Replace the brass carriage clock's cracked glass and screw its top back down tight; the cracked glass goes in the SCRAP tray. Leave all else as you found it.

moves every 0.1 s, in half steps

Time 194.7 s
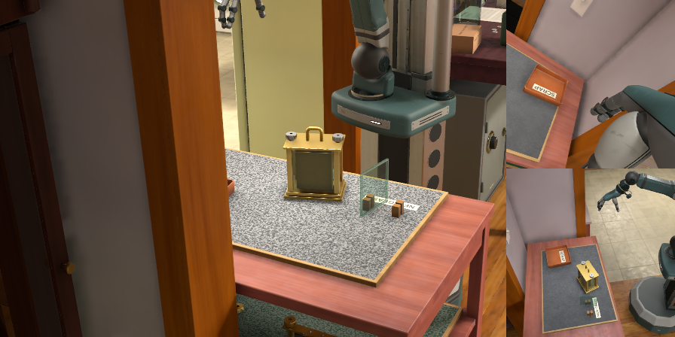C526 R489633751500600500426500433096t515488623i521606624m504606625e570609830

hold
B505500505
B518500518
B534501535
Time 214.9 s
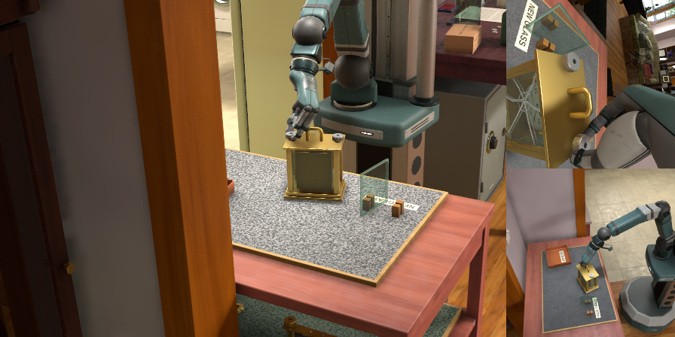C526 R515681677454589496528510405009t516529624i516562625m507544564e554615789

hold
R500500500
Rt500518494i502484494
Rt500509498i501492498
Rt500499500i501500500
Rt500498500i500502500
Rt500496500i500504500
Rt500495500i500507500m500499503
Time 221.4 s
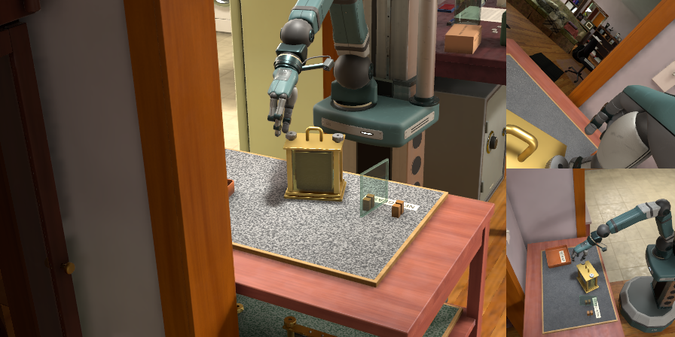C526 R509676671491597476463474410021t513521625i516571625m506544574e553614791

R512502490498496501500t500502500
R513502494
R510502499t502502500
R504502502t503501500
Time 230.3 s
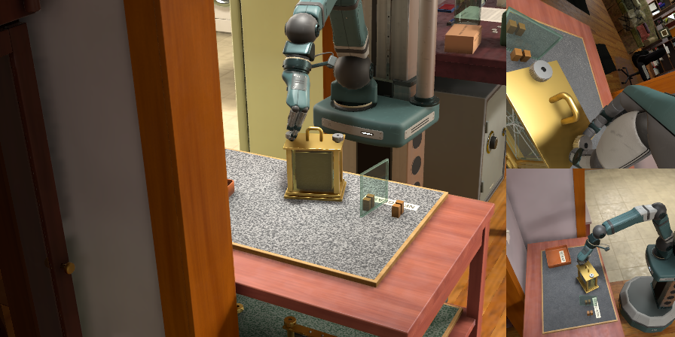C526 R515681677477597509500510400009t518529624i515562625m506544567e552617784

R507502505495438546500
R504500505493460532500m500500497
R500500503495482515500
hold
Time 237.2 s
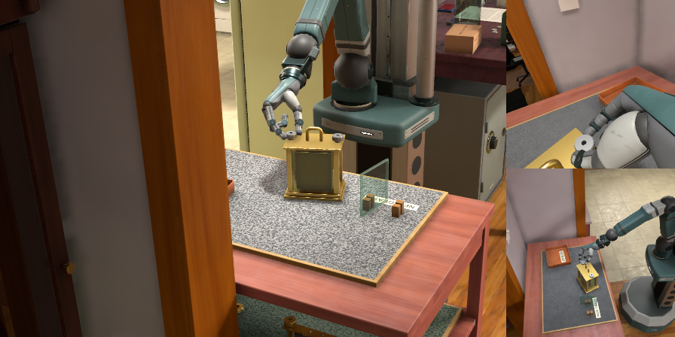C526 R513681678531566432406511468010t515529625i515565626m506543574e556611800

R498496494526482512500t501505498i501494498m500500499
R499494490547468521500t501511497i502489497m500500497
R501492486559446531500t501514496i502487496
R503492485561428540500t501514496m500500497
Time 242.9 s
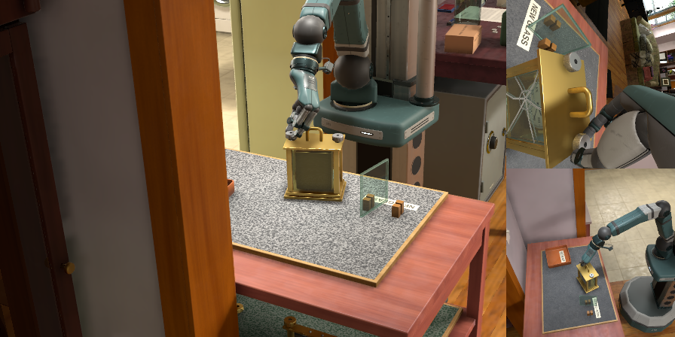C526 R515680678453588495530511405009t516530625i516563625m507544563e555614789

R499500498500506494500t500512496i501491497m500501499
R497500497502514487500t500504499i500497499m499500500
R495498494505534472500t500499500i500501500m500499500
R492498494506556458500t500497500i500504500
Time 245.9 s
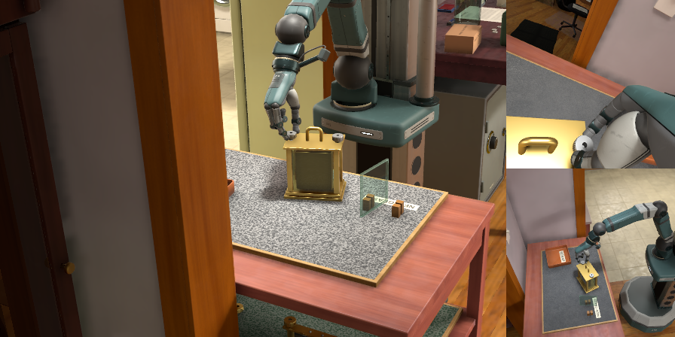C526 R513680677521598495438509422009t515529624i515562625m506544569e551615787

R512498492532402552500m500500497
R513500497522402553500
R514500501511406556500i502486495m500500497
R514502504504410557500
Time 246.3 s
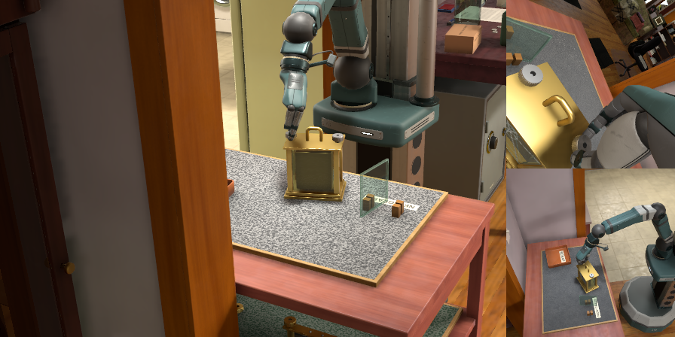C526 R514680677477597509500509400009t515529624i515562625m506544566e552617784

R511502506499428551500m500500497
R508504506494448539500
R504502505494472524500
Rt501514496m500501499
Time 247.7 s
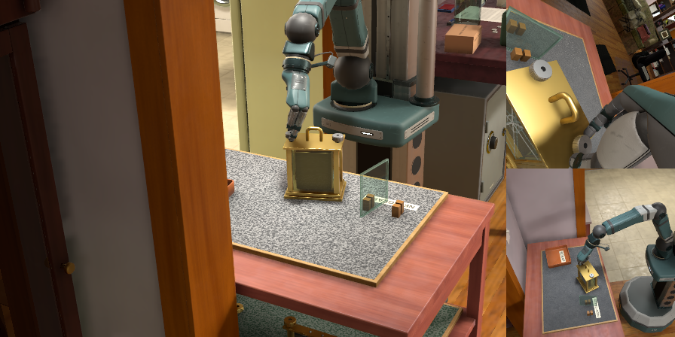C526 R514681677481598510494510401015t515525624i515566626m506545563e552617783

R489498502488586449500m500497504
R488500505481590450500i500502500m500500506
R489500509471590454500m500500506
R492502512461588455500m500500505
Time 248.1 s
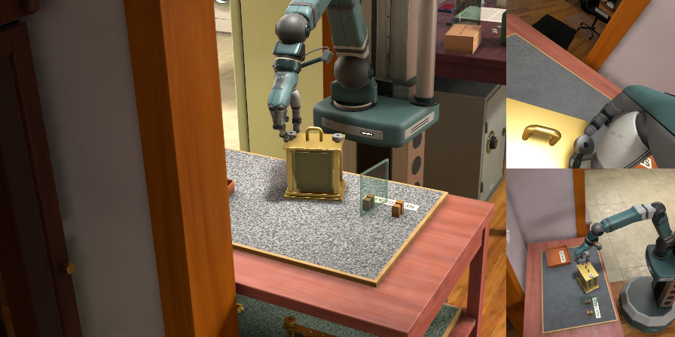C526 R514681677521598495438510422016t515525624i515569626m506544569e551616786

R496504514449584457500m500500505
R496506514439576457500m500500502
R497506515439558466500m500500502
R498506513447540475500m500500501
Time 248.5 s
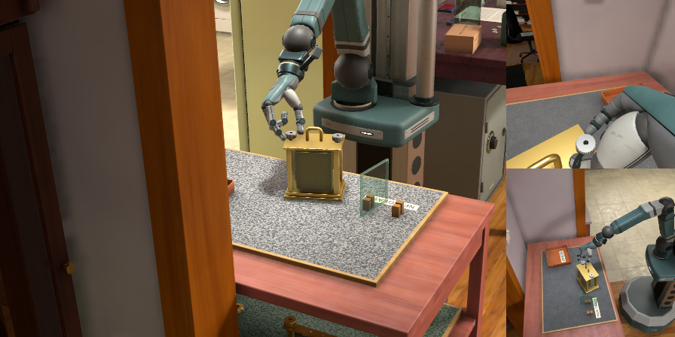C526 R514681678532576443408510461016t515525624i515569626m507543573e555611798

R498504507467522486500
hold
hold
hold
Rt500504500i500494500
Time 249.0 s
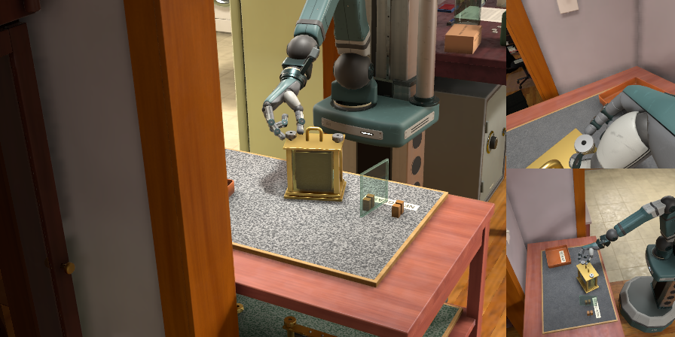C526 R513681678530565430406510468016t515525624i515569626m507543574e556611801

R500498500503500500500
R499498498504498502500i500494500
R500498497510494505500t500503500i500499499
R500496494526482512500t500501500i501496499
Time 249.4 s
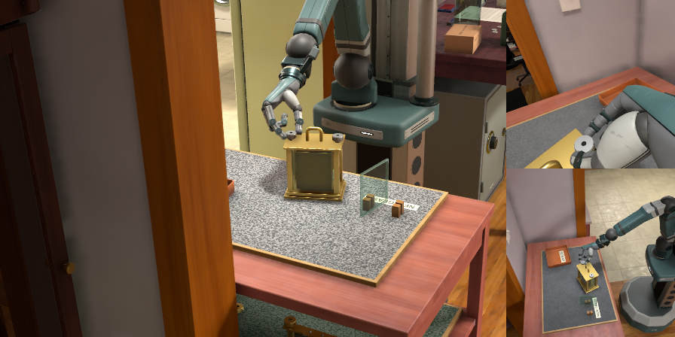C526 R513681678531568433406510467011t515528624i515565626m507543574e556611800

R501494492545468519500t500506499i501491498m500500499
R501494486559448531500t501511497i502485496m500500497
R503494485561428540500t501513496i502484495
R507494486553414547500t501514496m500500497
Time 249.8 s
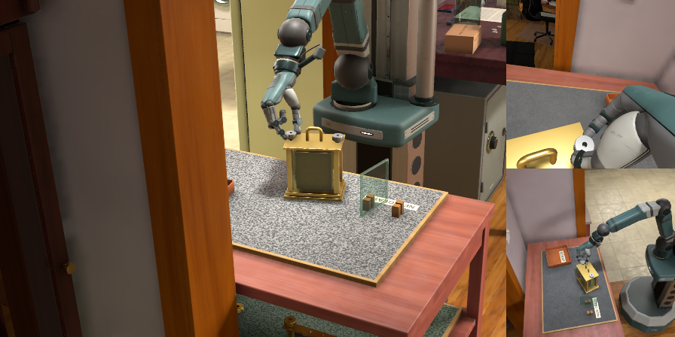C526 R513680677530593476422509439009t515529624i515562625m507543571e552614791

R509496489542408548500m500500497
R510498494530404550500m500500497
R513500497522402553500m500500497
R514500501511404556500
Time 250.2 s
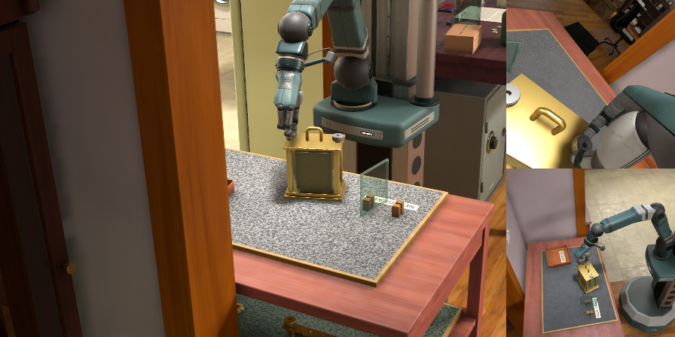C526 R514680677501600509468509406009t516529624i515562625m507543568e551617783

R514502504504410557500m500500497
R511502506499428551500
R507504505496448541500m500500497
R504502505494472524500
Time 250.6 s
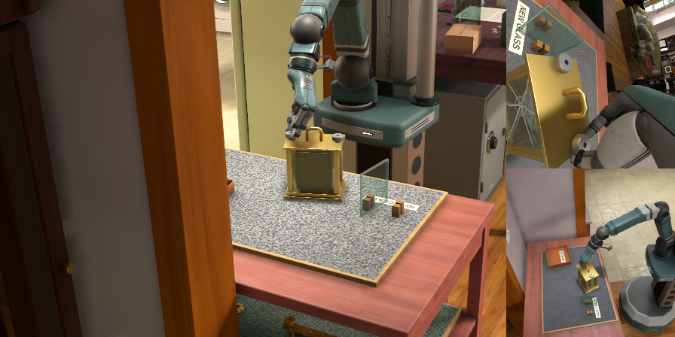C526 R515680677456590498526510404009t516529624i515562625m507543565e554615788

R501500502497490508500
Rm500501499
hold
R500500500502502499500t500511497i502489497
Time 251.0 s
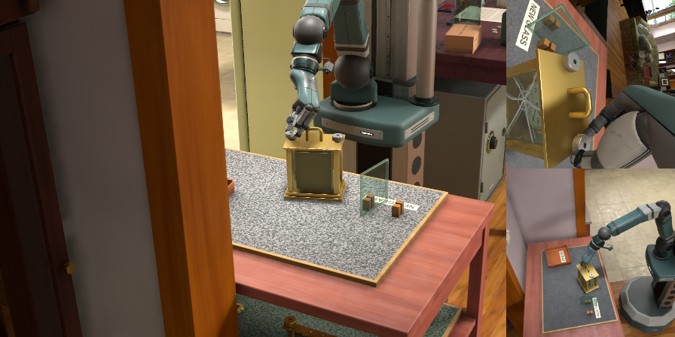C526 R515680677453588495530510405009t516529624i515562625m507544563e555614789

R499500498503506495500t500504499i501496499
R497500500502514487500t500499500i500501500m500499501
R495500497503534473500t500497500i500503500
R492498497506554458500t500496500i499504500
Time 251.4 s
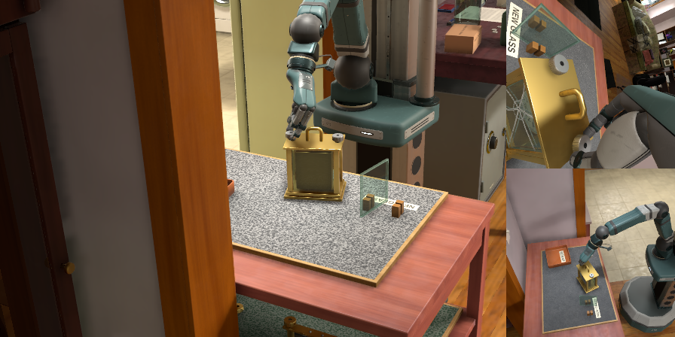C526 R515680677466594504513509401013t516526624i515565625m507543564e554615787

R489498496502570451500i500503500
R487498498497580450500t500499500i500503500m500500503
R487498503488586449500m500500506
R488500505479590452500m499500506
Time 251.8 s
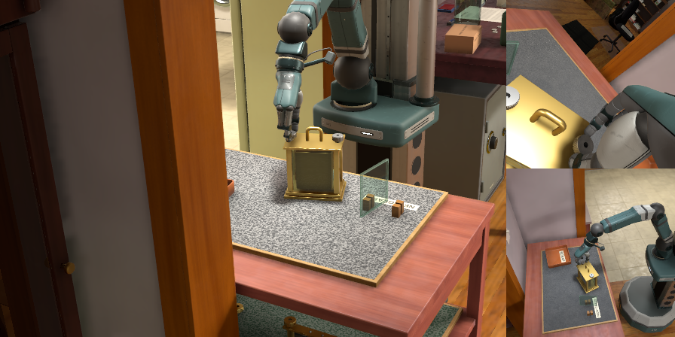C526 R514681677503599510465510407016t516525624i515568625m507543567e551618783

R491500508471590454500m499500506
R492502512461588455500m500500505
R495504515449584457500m500500502
R496506517439576457500m500501502
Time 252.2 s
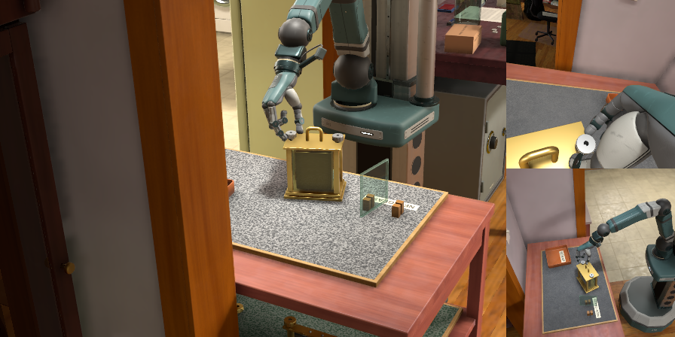C526 R514681678532587462415509449016t516525624i515569625m506543573e553613792

R498506513440558464500
R499506511447540475500
R498504507467520486500
hold
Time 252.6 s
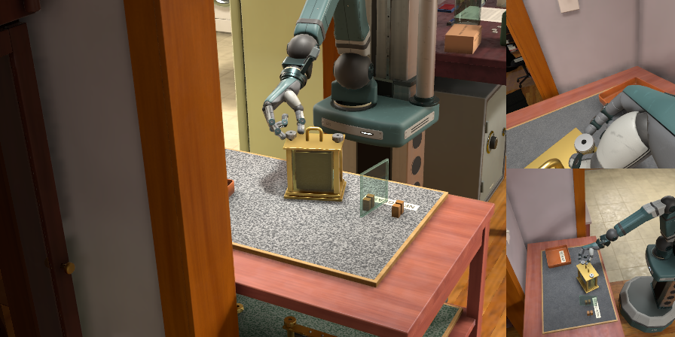C526 R514681679531565430406510468016t516525624i515569625m506544574e556611801

hold
R500500500500500500500
hold
Rt500504500i500495500
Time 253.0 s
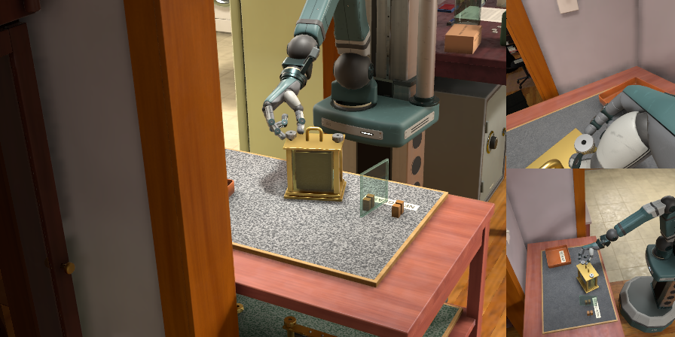C526 R514681679530565430406510468016t516525624i515568625m506544574e556611801

R499500498
R499498498503500500500t499504500i500495500
R500498500504498502500t500504500i500500499
R499498498510494505500t500501500i500497499
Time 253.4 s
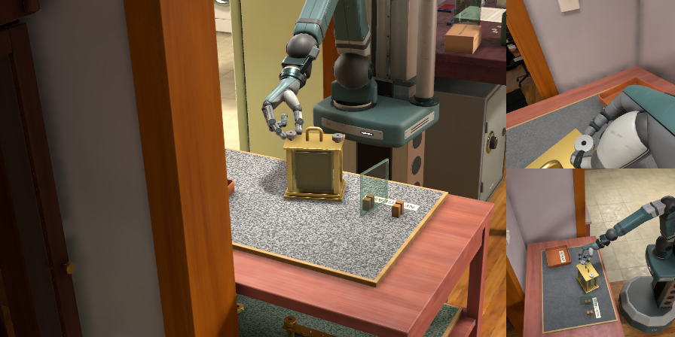C526 R513681678531566432406510468011t515529624i515566625m506544574e556611800

R500496494526482512500t500506499i501491498m500500498
R499494490545468519500t501511497i502486497m500500497
R501494486559448531500t501514496i502485496m500500497
R503494485561428540500t501514496i502485496m500500497
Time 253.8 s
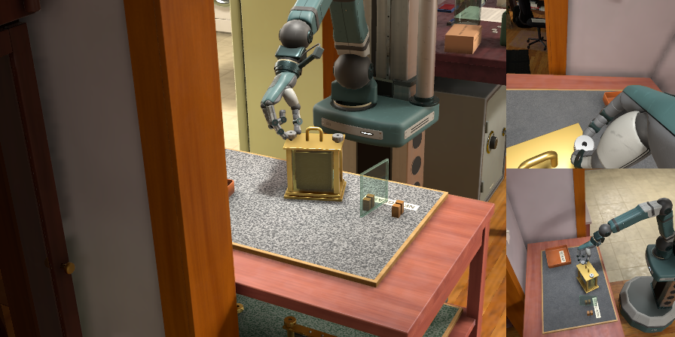C526 R513680678531590469417509444009t515529624i515563625m506544571e554613794

R507496486553414547500t501514496m500500497
R509498489542408548500m500500497
R510498494532404552500m500500497
R513500497522402553500
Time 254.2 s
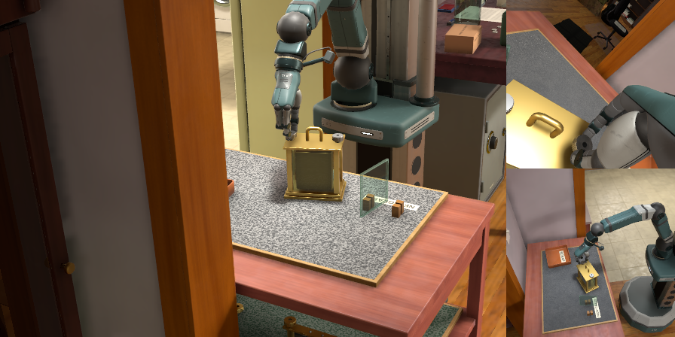C526 R514680677501600509468509406009t516529624i515562626m507544567e551617784

R513502500511404556500t501515496m500500497
R513502502504410557500
R511502506499428551500m500500497
R508504506494448539500
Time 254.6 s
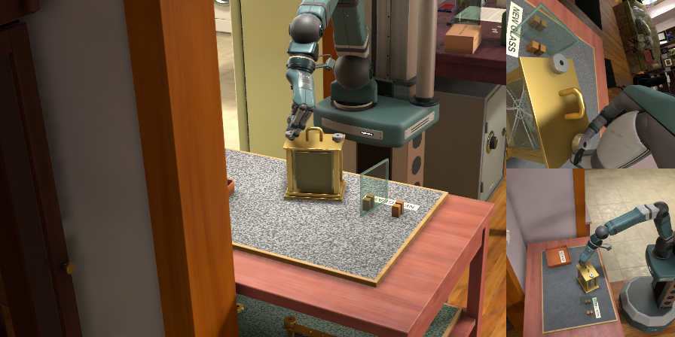C526 R514680677459591500522510403009t516530624i515563626m507544564e553615787

R505502503495472522500
R501500502498490507500
hold
R500500500500500500500
Rt500511497i502489497m500501499
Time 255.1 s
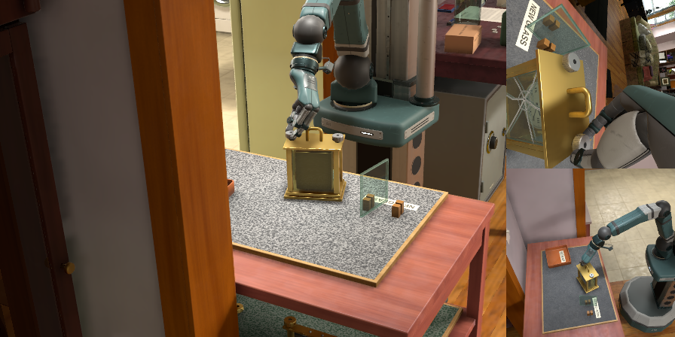C526 R515680677453588495529510405009t516530624i515563626m507544563e555614789

R499500498502506496500t500504499i501496499m500501500
R497500497502514487500t500499500i500501500m500499500
R495500497505534472500t500497500i499503500m500499501
R492498497506554458500t500496500i499505500
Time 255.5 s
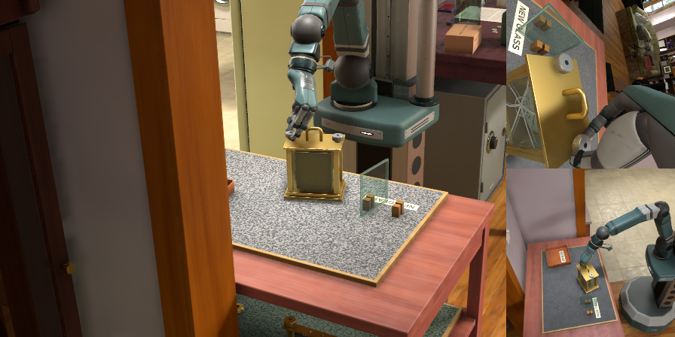C526 R515680677462593502518510402012t516527625i515564626m507544563e554615787

R489498496502570451500t500496500i500506500m500501504
R487498498497580450500t499498500i500504500m500500504
R487498503488586449500t499500500i500501500m500499508
R490500506479590452500
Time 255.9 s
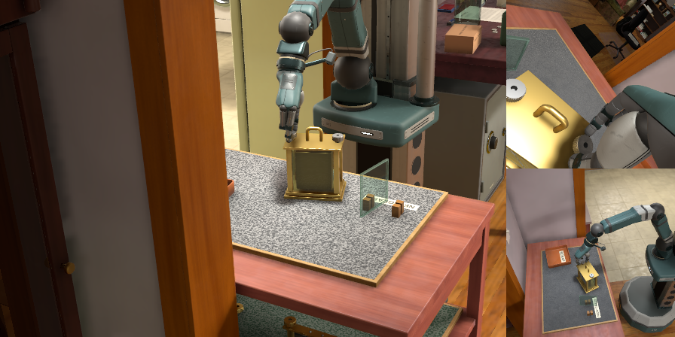C526 R514680677497599511473510404018t516524625i515570626m507544567e551618783

R489500509470592452500m499500505
R491502511462590453500
R495504512451582455500
R497506515441574459500m500500501
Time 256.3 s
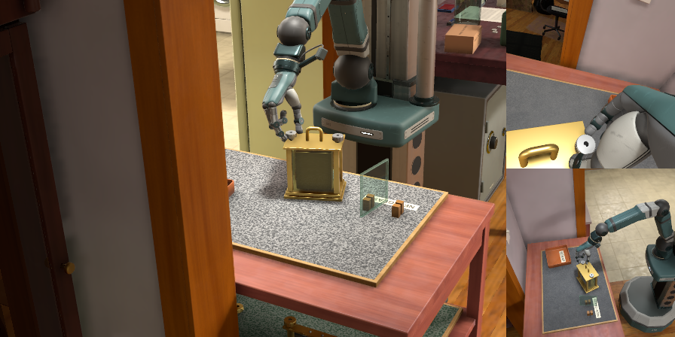C526 R514681677531590470418510444017t515525625i515569626m506543573e553613792

R497506515439558466500
R498506513447540475500
R498504507467522486500
hold
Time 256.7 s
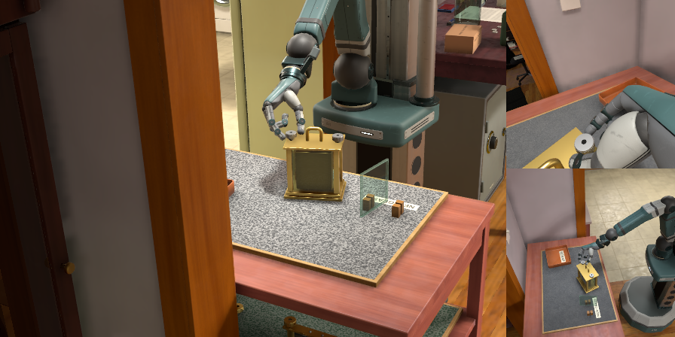C526 R514681679531565431406511468017t515525625i515569626m506543574e556611801

hold
R500500500500500500500
R500500500
Rt500506500i500493500
hold
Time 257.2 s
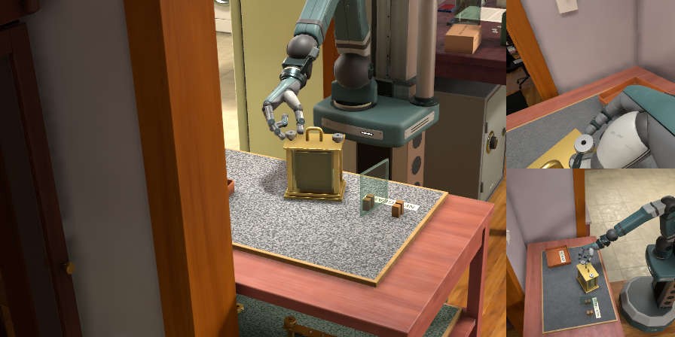C526 R513681678531564430406511469015t515526625i515568626m506543574e556611801

R499498498501498502500t500506500i501492500
R499498498504498502500t500501500i501496499
R500498497511494504500t500506498i501491497m500500499
R500496494528482511500t501512496i502487495m500500497
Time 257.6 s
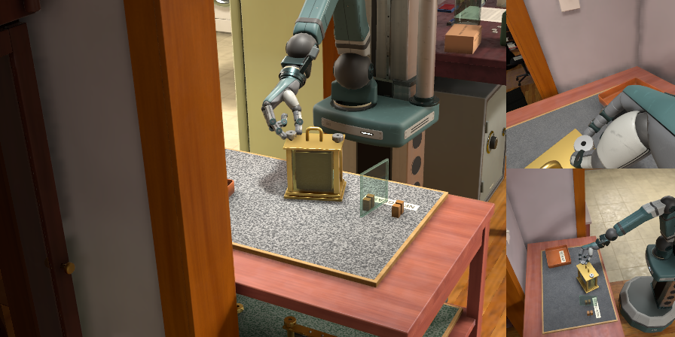C526 R513681678531566432406511468010t515528625i515564626m506543574e556611800

R501494492544468520500t502516495i503484495
R502492487557446533500m500500497
R503492485561428540500m500500497
R505494485553414547500t502514496m500500497
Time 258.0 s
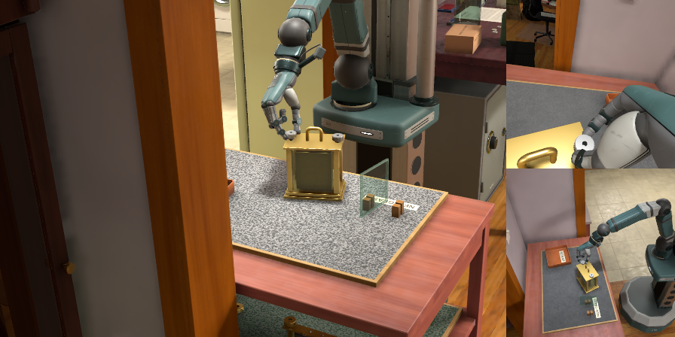C526 R513680678530593476422509439008t515530624i516563626m506543570e552614791

R508496488542408548500i501485495m500500497
R512498492530404550500
R513500497522404553500m500500497
R513500500511406556500
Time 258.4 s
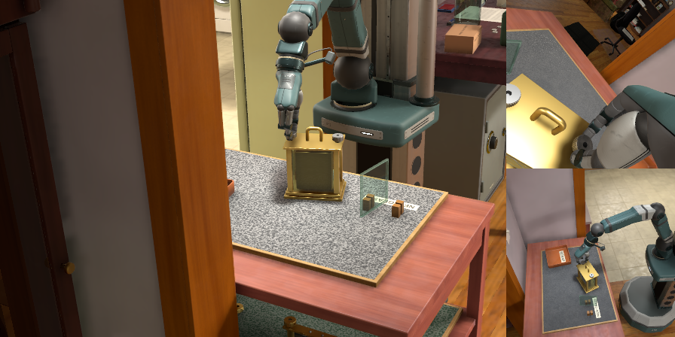C526 R514680677495599511476509403009t516529624i515562625m506544567e551617783

R513502502504410557500i502486496m500500497
R511502506498426552500
R508502506496448541500
R505502503495472522500m500501499
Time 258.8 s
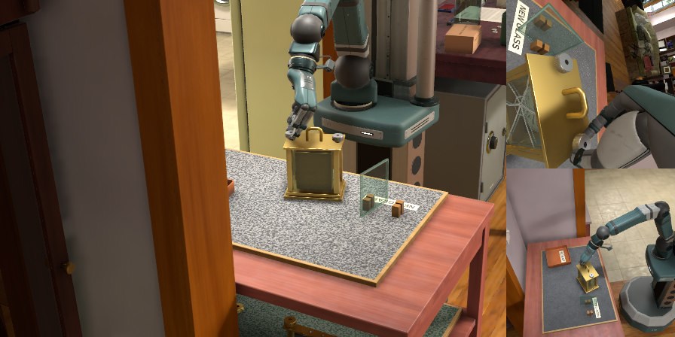C526 R515680677456590497526510404008t517530624i515563626m506544564e554615788

R501502502499490508500
R500500500
hold
Rt500511497i502489497
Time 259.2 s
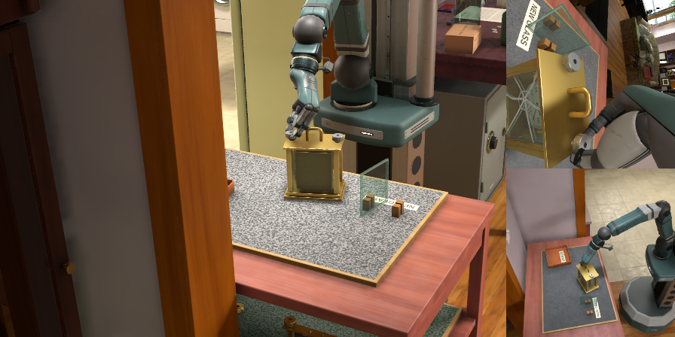C526 R515680677453588495530511405009t517529624i515563626m506544563e555614789

R499500498500506494500t500504499i501496499
R499500498502514487500t500499500i500501500
R495498497505534472500t500497500i499503500
R490498495506556458500t500496500i499505500
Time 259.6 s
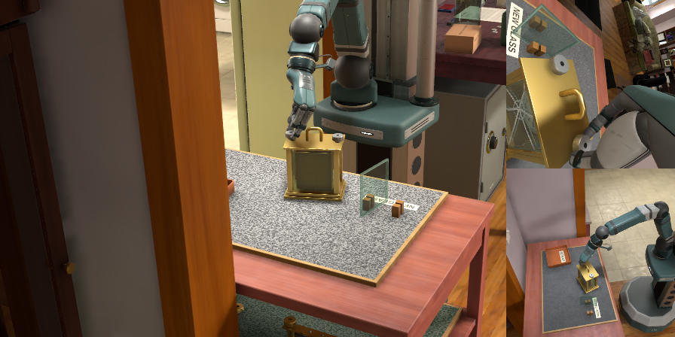C526 R515680677466594505513509401013t517527624i515565626m506544563e554615787

R489498496502570451500t499495500i500506500m500501503
R489498499497578450500t499499500i500503500m500499504
R489498502488586449500m500499508
R488500505481590450500
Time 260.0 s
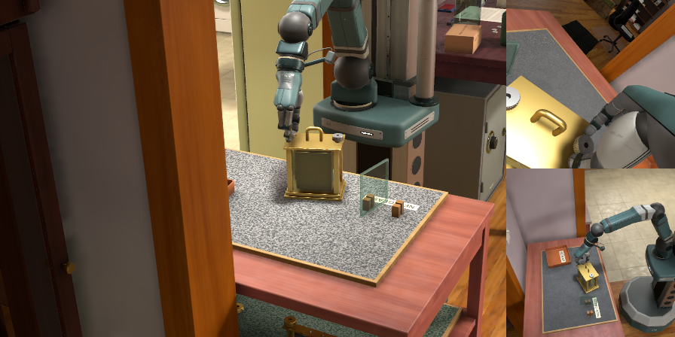C526 R514680677503600509465510407017t516524624i515569626m506544568e551618783

R489500509471590454500m500501504
R492502512461588455500m500500502
R493504514449584457500m500500502
R495506515441576459500
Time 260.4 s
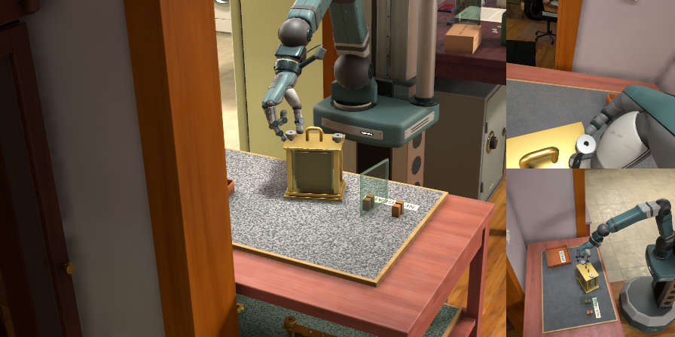C526 R514681678532587463415509449016t516525624i515569626m507544573e553613792

R497506515439558466500m500500502
R499506511447540475500
R500504506467522486500
hold
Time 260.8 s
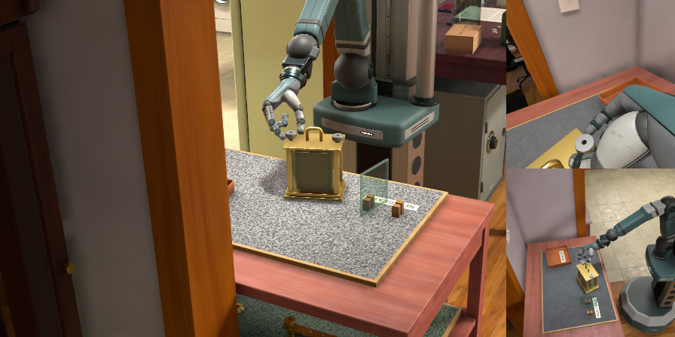C526 R514681678531565431406510468016t516525624i515569626m507543574e556611800

hold
R500500500500500500500
hold
Rt499505500i500493500
hold
